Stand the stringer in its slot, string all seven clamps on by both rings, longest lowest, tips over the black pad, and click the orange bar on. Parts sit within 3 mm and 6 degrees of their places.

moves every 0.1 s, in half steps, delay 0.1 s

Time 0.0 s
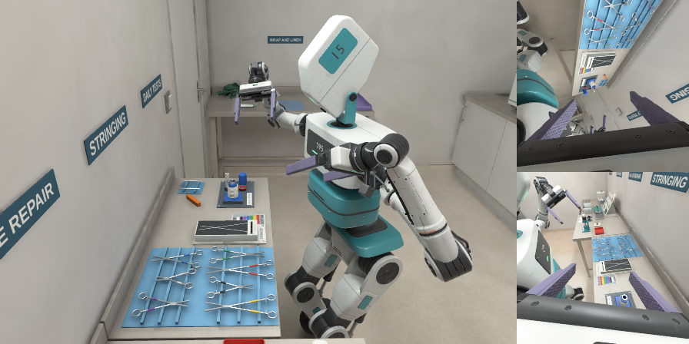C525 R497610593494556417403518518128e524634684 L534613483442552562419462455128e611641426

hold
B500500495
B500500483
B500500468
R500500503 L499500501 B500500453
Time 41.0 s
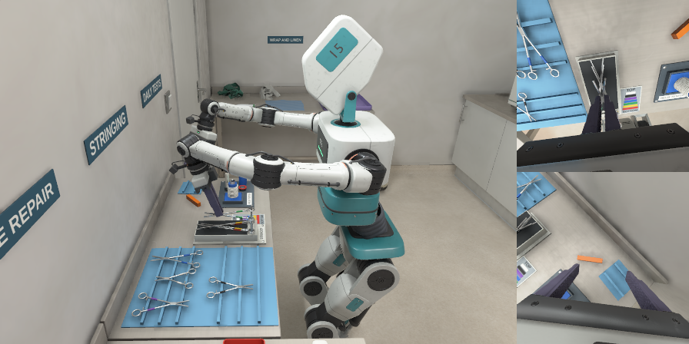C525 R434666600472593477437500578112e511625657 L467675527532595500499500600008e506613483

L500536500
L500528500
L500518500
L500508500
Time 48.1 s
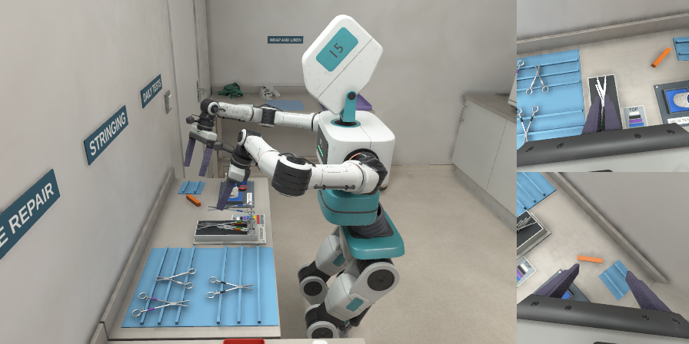C525 R434666600472593477437500578112e511625657 L467667527461592500499500600008e520602457

L500532500
L500536500
L500538500500498500500
L500538500
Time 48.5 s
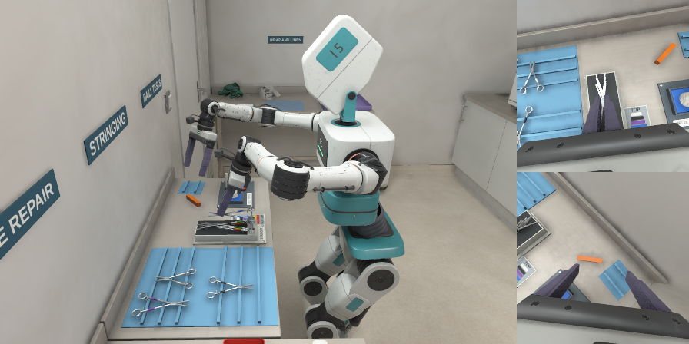C525 R434666600472593477437500578112e511625657 L467674527461592500499500600008e519606457

L500534500
L500524500
L500516500
L500508500
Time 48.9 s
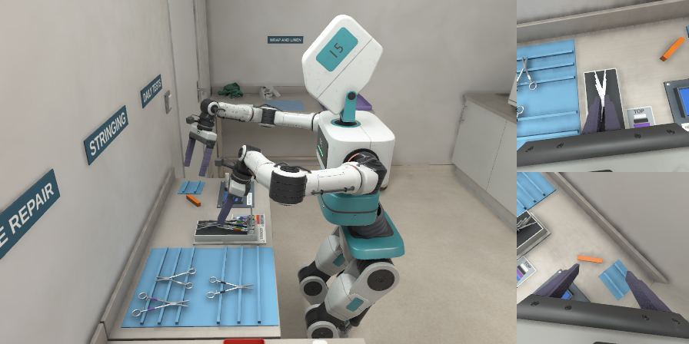C525 R434666600472593477437500578112e511625657 L467680527461592499498500600008e518609457

hold
hold
L500500500500500500518
hold
hold
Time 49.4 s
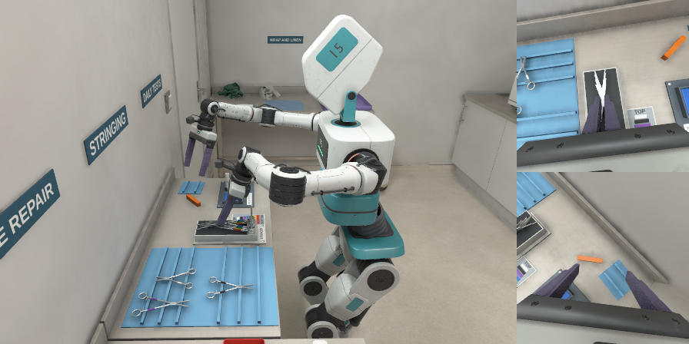C525 R434666600472593477437500578112e511625657 L467681527461592499498500600013e518609457

hold
hold
hold
L499484496500496500500
L496468487503490500500
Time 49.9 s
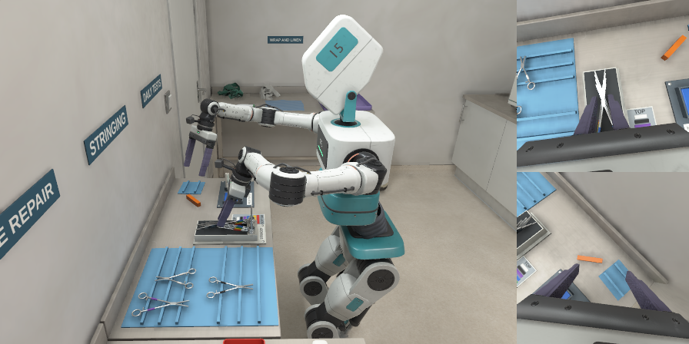C525 R434666600472593477437500578112e511625657 L467680527461592499497500600026e518608457

L489466461511474501500e523486474
L481476437518460500500
L476486425523448498500
L476490422526440499500
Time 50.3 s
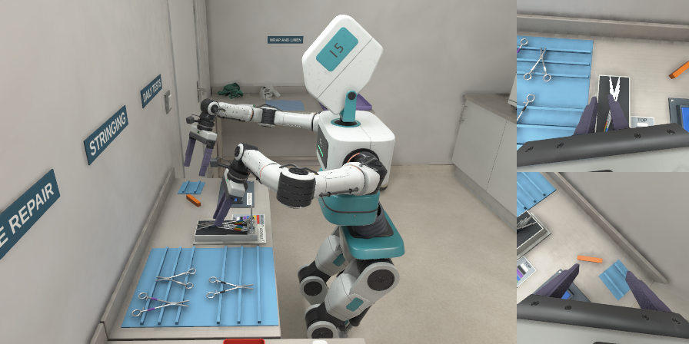C525 R434666600472593477437500578112e511625657 L464674515461592499470488594026e525608449

L476494422528432499500
L476496422531426499500
L476498422533420500500
L475498421534416499500e533510471
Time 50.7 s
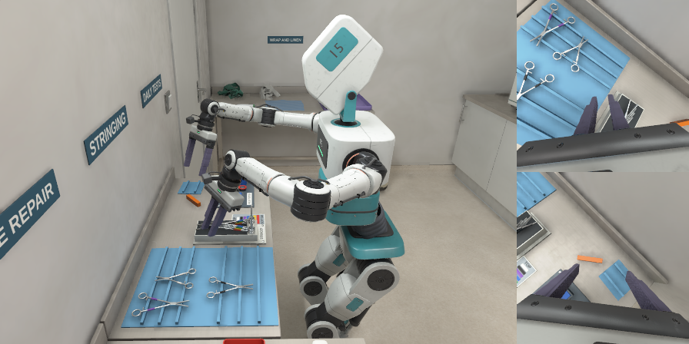C525 R434666600472593477437500578112e511625657 L458673498462593500425470559026e533611441

L475498421534414499500e528506477
L476500422536412498500e525510480
L476500422537410499500e522510483
L475500421535410501500
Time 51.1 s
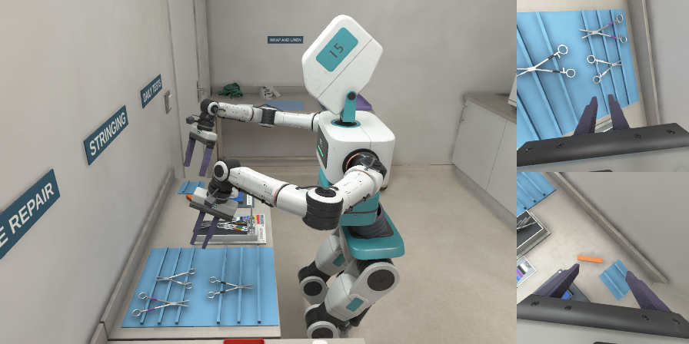C525 R434666600472593477437500578112e511625657 L453673480463593500407464490026e539613436

L475504421534410499500
L474506424534412499500
L476508422531416499500
L476510422530420500500
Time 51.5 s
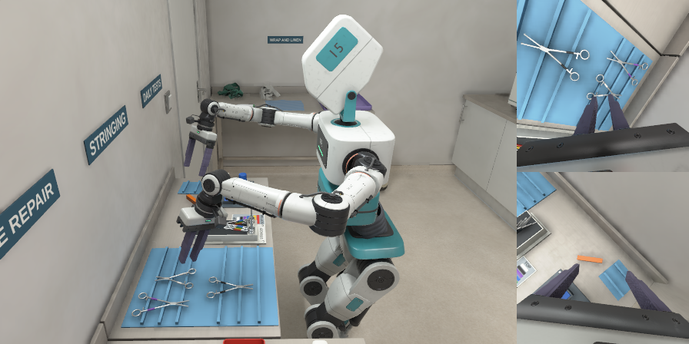C525 R434666600472593477437500578112e511625657 L448674463464593500436476427026e541616434

L474514424527426500500
L476522425526434499500
L478532431521442500500e493504504
L482540441517448501500e494510503
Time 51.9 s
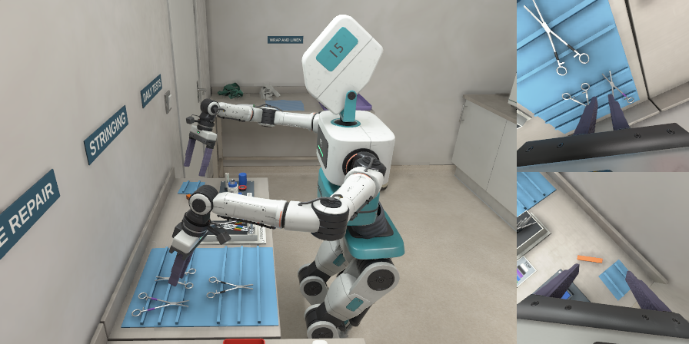C525 R434666600472593477437500578112e511625657 L443679446465594501481494402026e540618434

L489540464513462502500e496512501
L497538484508478500500e500510500
L499522496503490500500e500506500
Le500502500
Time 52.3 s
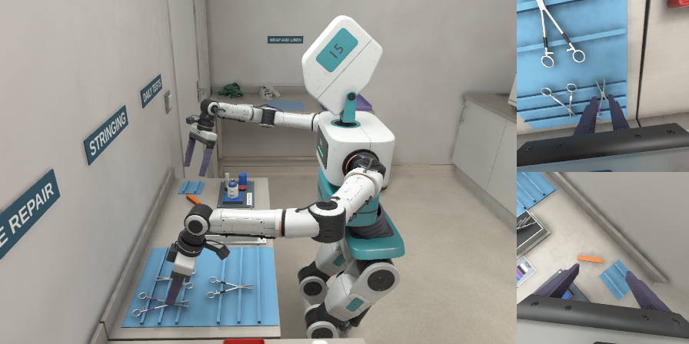C525 R434665600472593477437500578112e511625657 L441687441465594500501501400026e540620435

hold
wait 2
L500500500
L500504500
L500508497
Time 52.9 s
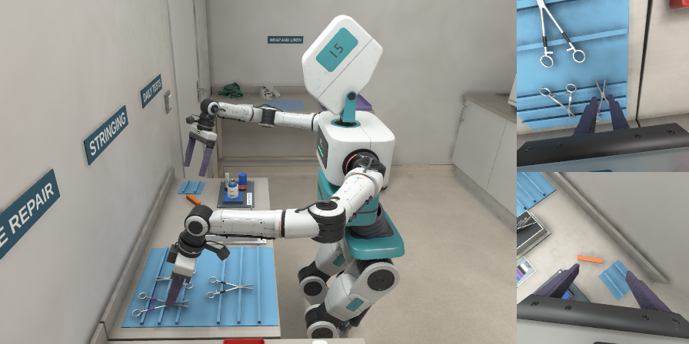C525 R434666600472593477437500578112e511626657 L441687441465594500501500400026e540620435

L500512497
L501512499
L500510500
hold
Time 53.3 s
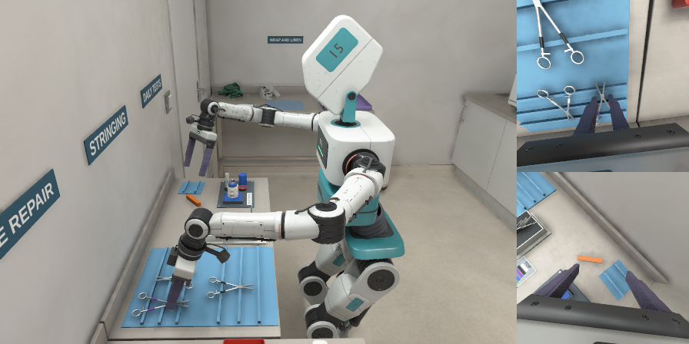C525 R434666600472593477437500578112e511625657 L441689441465594500501500400026e540621435

hold
L500500500500500500474
hold
hold
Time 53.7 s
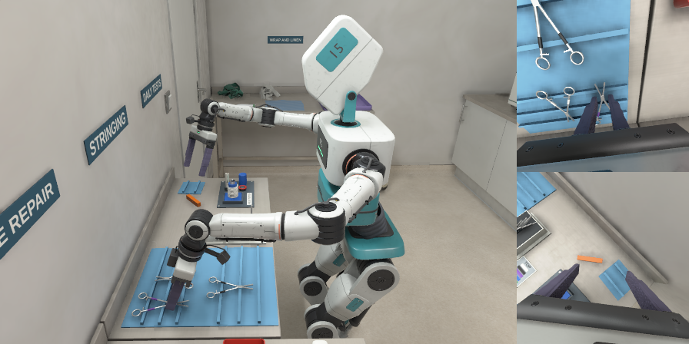C525 R434666600472593477437500578112e511625657 L441690441465594500501500400025e540621435

hold
hold
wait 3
L501480501500506500500
L501460504500512500500
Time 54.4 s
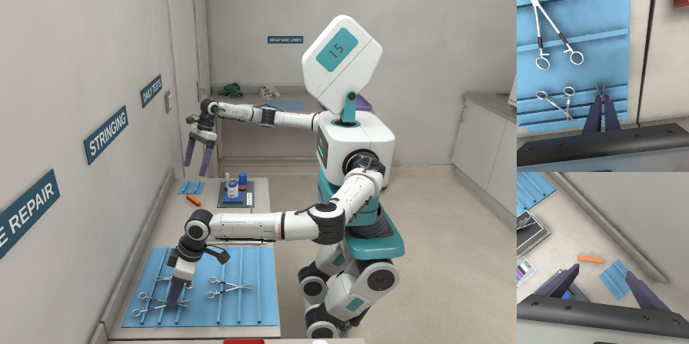C525 R434666600472593477437500578112e511626657 L441689441465594500500500400008e540621435

L503440516500528500500
L507430529500542500500
L514432546500554500500
L519440563500564500500
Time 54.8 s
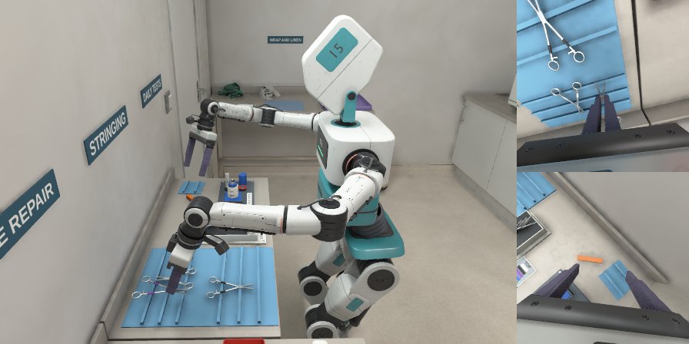C525 R434666600472593477437500578112e511626657 L442676446466593509476500403008e540617434

L526454576501572499500
L528464585500578497500
L529476587499584499500
L532482587500588500500
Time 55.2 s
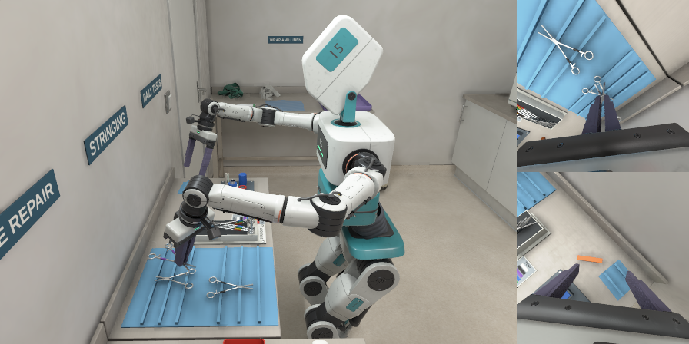C525 R434666600472593477437500578112e511625657 L448666463476594525428500431008e537615437

L534488585501592499500
L535492587501594499500e458490537
L534496585500594500500
L534498583500596500500
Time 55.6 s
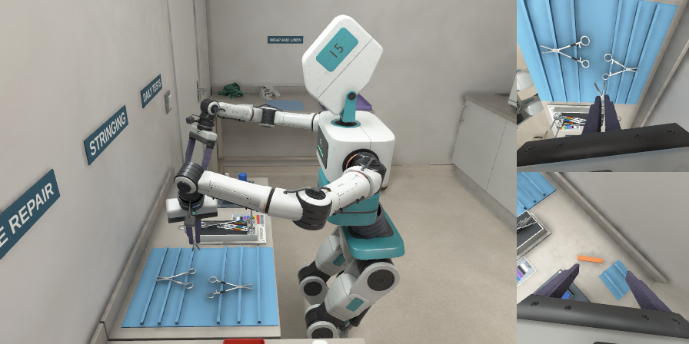C525 R434666600472593477437500578112e511625657 L455664482498594535400501494008e527614445

L535500581500594500500
L534500580500592500500
L533500578501588499500
L533502578501586499500
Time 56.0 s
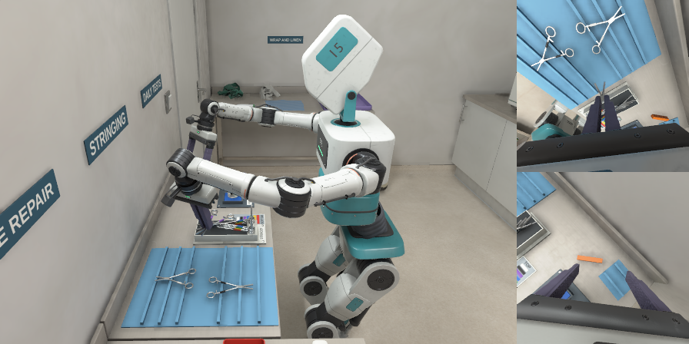C525 R434666600472593477437500578112e511625657 L463664500522594527420501560008e517614458

L531502577500580500500e467484565
L528502577500574500500e474468567
L527502575501566501500e478468563
L525504569503556500500e481474560
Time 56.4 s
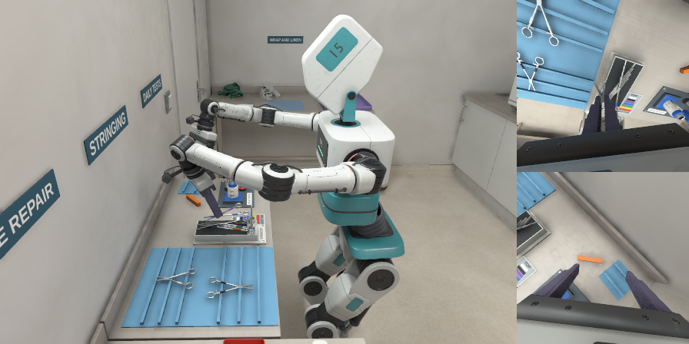C525 R434666600472593477437500578112e511625657 L469664517534593510468501595008e510609473

L518506553501544499500e489484548
L512508535500532500500e490492536
L506506516500518500500e496498517
L501502504e500498506
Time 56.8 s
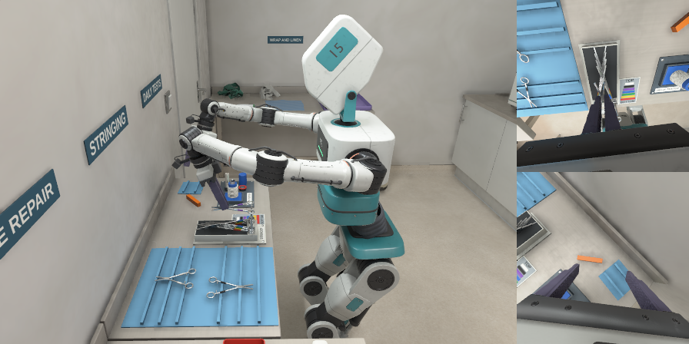C525 R434666600472593477437500578112e511625657 L473666527536593500498501600008e508606481

hold
hold
hold
hold
hold
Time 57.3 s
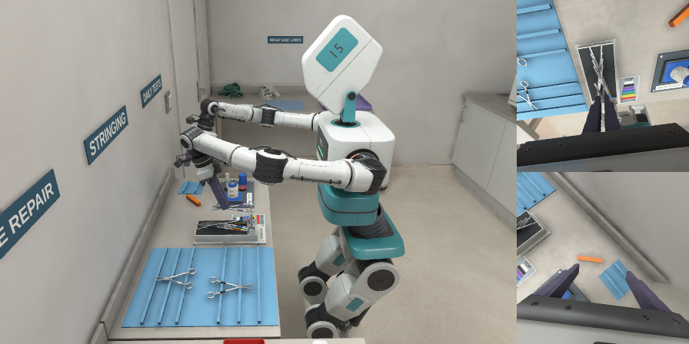C525 R434666600472593477437500578112e511625657 L473666527536593500499501600008e508606481

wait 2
L500508500
L500520500500502500500
L500534500
L500542500
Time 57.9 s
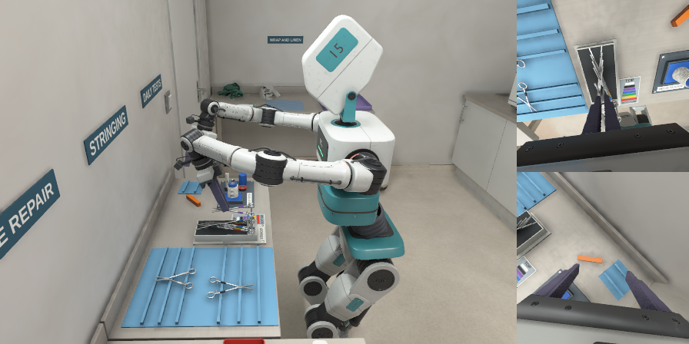C525 R434666600472593477437500578112e511626657 L473670527536593499500501600008e508608481

L500544500
L500542500
L500532500
L500522500
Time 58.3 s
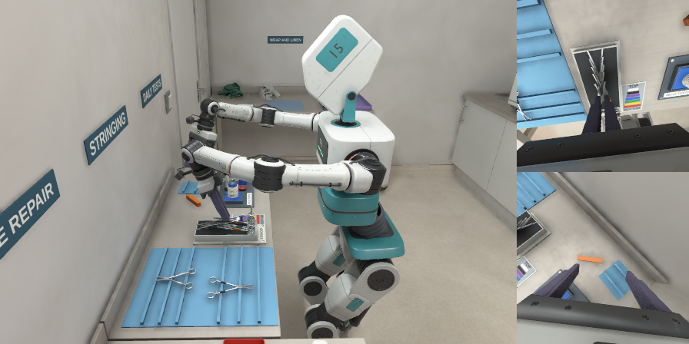C525 R434666600472593477437500578112e511626657 L473679527536593499500501600008e507612480

L500512500
hold
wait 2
L500500500500500500518
hold
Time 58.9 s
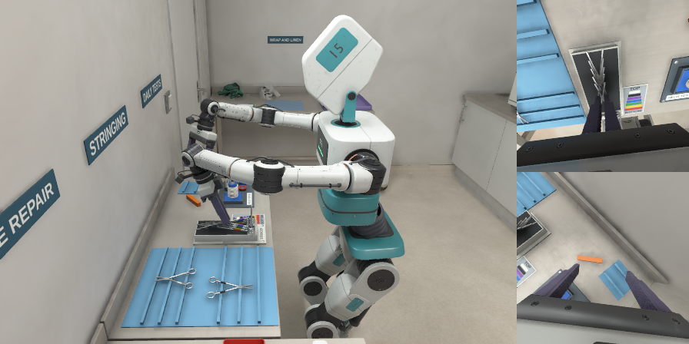C525 R434666600472593477437500578112e511626657 L473680527536593499500501600008e507613480

hold
hold
hold
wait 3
L500482497499496501500
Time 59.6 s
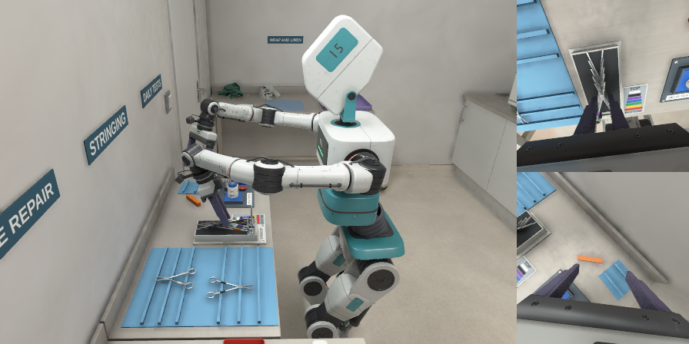C525 R434666600472593477437500578112e511626657 L473680527536593500500501600026e507613480

L501466489497488503500
L506466471491476505500
L513478451488464508500
L513486443485452511500
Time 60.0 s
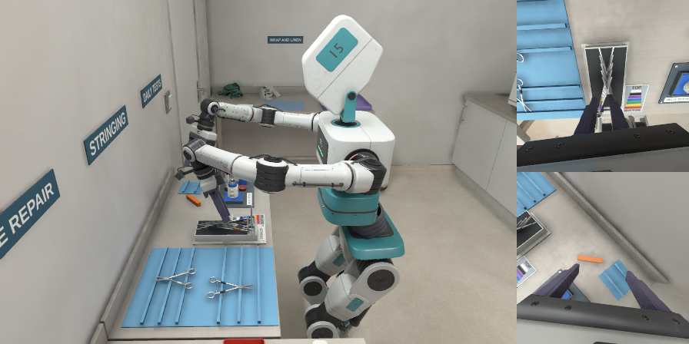C525 R434666601472593477437501578112e511626657 L474674521532595500482506598026e510609472

L512492441484444512500
L512494441482438513500e537474440
L510496440484432515500
L510498440484424515500
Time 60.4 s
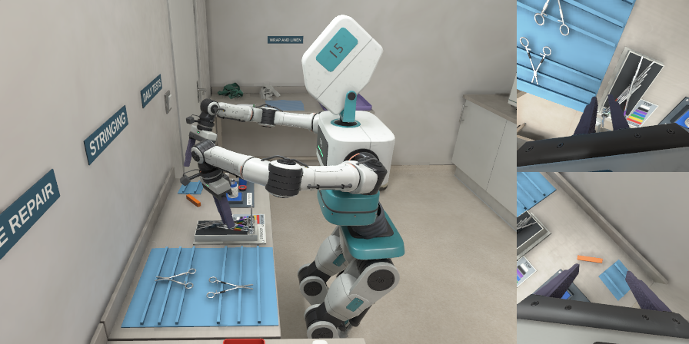C525 R434666601472593477437501578112e511625657 L477672508521598500439513578026e519604458

L509500441485420516500
L509500441488416516500
L512498441492414518500
L509500441493412519500e560494447
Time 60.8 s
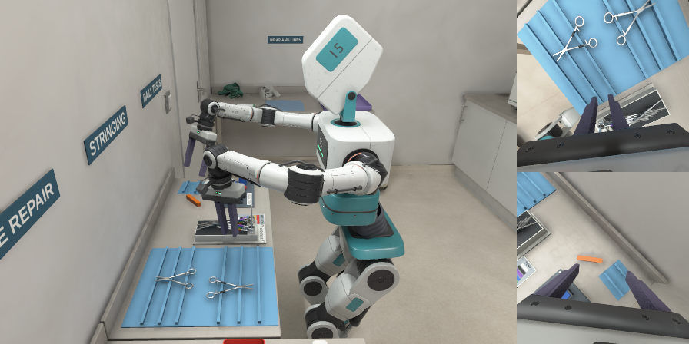C525 R434666600472593477437501578112e511625657 L479672495508600501404507526026e530603445

L509502441495410518500
L509502441500410518500
L509502441503410519500
L510504440508412517500
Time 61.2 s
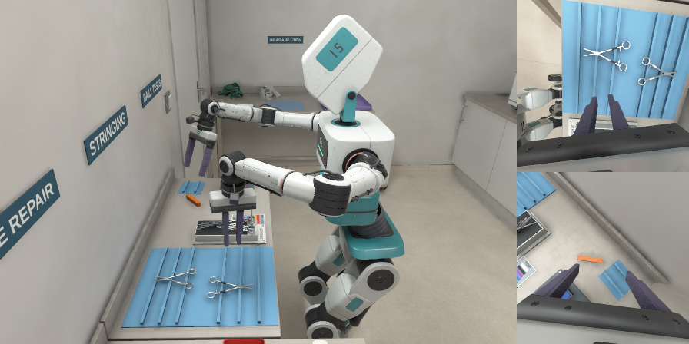C525 R434666600472593477437501578112e511625657 L481673482493600500409493459026e544605434

L510506442510416518500
L510508442512422516500
L510512442513426515500
L510518442513430515500
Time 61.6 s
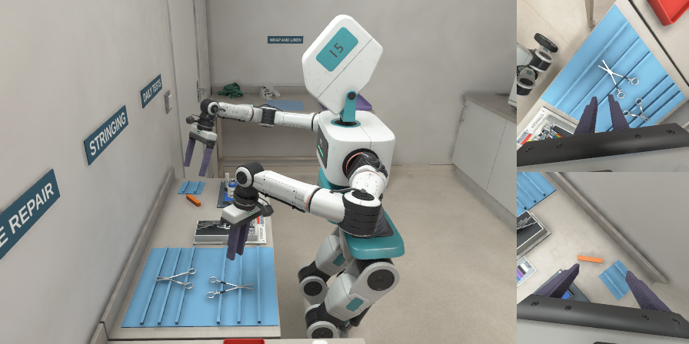C525 R434666600472593477437501578112e511625657 L483675469479598501450490414026e560612426

L510524445513436512500
L510532454513446512500
L506540462512454511500
L504542478509466508500
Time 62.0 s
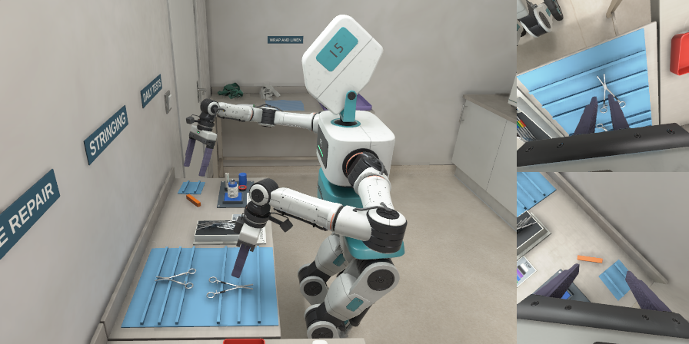C525 R434666600472593477437500578112e511625657 L485682459470595500491497400026e572620423

L501538489507480505500
L500524497504490502500
hold
hold
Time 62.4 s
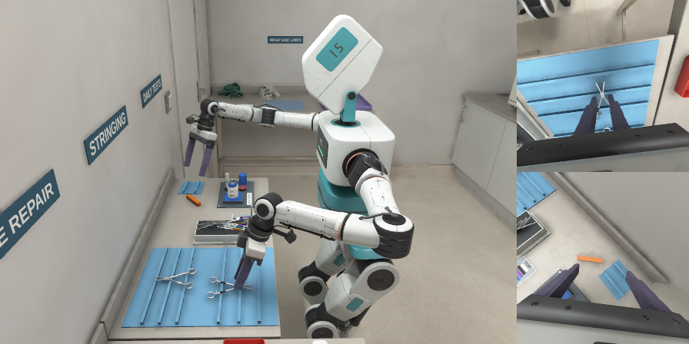C525 R434666600472593477437500578112e511625657 L486687457468595500501501400026e574621423

hold
L501504499
L501510499497502500500
L503514500
L501512501500500500500
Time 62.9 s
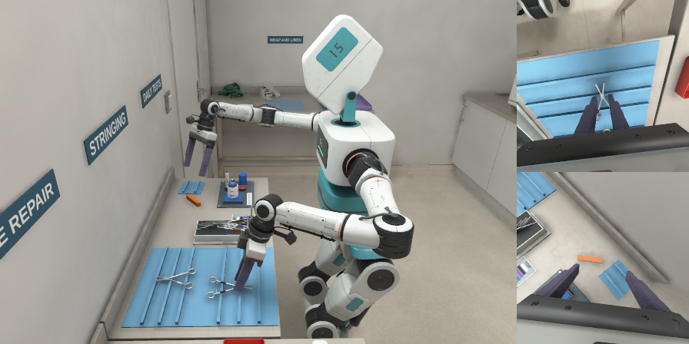C525 R434666600472593477437500578112e511625657 L486689457468595499500499400026e574621423

hold
hold
L499500499500500500474
hold
